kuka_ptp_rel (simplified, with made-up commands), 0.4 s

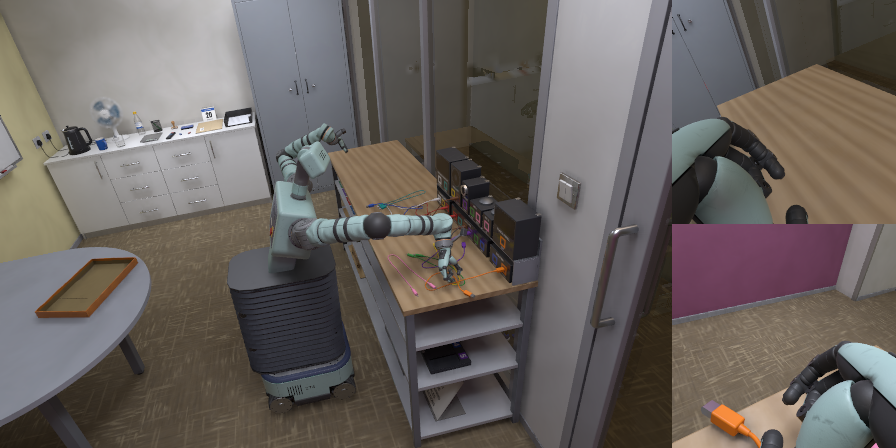R joints 123 71 -119 81 -138 118 -32, 613 -476 49, 42 -42 -81, -80 -59 -11, 14, tips 14 20 90, 14 56 90, 5 36 62. L joints 141 129 -85 131 -156 131 -113, 423 481 242, 52 -5 -85, -10 -100 0, 15, tips 14 -20 91, 14 -59 92, 6 -36 62. Torso joints 95. Base. Camera 114 -1619 1013, 8 87 -49, 98 -16 -13

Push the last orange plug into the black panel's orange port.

R: PTP_REL {A1 -1.02, A2 -2.92, A3 0.24, A4 -5.72, A5 2.47, A6 3.18, A7 0.47}
R: GRIP(14.9)
R: SET_thumb({thumb_x 0.0, thumb_y -5.4, thumb_z 1.7})
R: SET_index({index_x -1.5, index_y 7.3, index_z 2.9})
R: SET_middle({middle_x 0.0, middle_y 0.0, middle_z 3.0})
